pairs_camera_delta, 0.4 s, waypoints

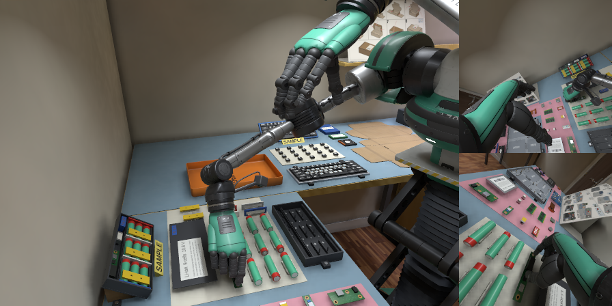R 12 261 647, 2 91 41, 22 39 -89, 24, tips 15 20 125, 15 74 126, 6 44 74, -10 40 66, -21 39 60. L 130 -80 466, 3 91 41, 90 -20 39, 96, tips 15 12 123, 21 -106 124, 4 -106 125, -13 -107 122, -28 -104 102. Base. Camera 531, -3 -91 -41

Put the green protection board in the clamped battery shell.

R: position x=-1 y=+3 z=+2 grip=-1 thumb thumb_x=+0 thumb_y=+0 thumb_z=+0 index index_x=+0 index_y=+0 index_z=+0 middle middle_x=+0 middle_y=+0 middle_z=+0 ring ring_x=+0 ring_y=+0 ring_z=+0 little little_x=+0 little_y=+0 little_z=+0 | L: position x=+0 y=+0 z=+0 | base forward=+0 left=+0 turn_left=+0.0
